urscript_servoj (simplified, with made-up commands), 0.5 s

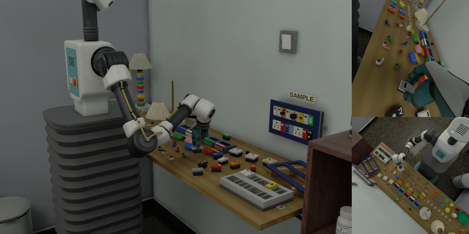R joints -1 33 121 63 -89 -42, 370 -241 86, 0 -1 -100, 41 91 -1, 19, tips 15 29 124, 23 63 126, 6 64 125, -10 40 60, -21 40 54. Torso joints 437. Base. Camera -558 -1602 682, 50 83 -27, 86 -52 -1
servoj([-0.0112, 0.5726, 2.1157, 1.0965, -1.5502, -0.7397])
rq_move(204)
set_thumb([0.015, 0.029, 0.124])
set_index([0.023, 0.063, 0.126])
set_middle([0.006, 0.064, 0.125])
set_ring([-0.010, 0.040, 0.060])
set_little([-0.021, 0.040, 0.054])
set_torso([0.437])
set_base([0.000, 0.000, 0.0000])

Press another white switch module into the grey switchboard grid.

servoj([-0.1975, 0.8679, 2.1723, 0.9978, -1.1367, -0.2220])
rq_move(243)
set_thumb([0.016, 0.044, 0.120])
set_index([0.022, 0.054, 0.123])
set_middle([0.006, 0.057, 0.123])
set_ring([-0.010, 0.041, 0.057])
set_little([-0.021, 0.041, 0.052])
set_base([0.000, 0.000, 0.0001])
